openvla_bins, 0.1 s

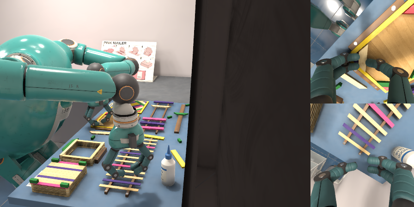R -70 186 660, 1 94 35, 88 -17 44, 20, tips 0 -19 129, 12 18 131, -12 18 131. L -244 90 1099, 0 94 34, 83 -19 52, 12, tips 0 16 129, 12 -13 131, -12 -13 130. Base. Camera 1272, 0 -94 -34

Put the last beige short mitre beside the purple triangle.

128 128 128 128 128 128 40 128 128 128 128 128 128 128 128 128 128 128 128 128 128 128 0 128 128 128 128 128 128 128 128 128 128 128 128
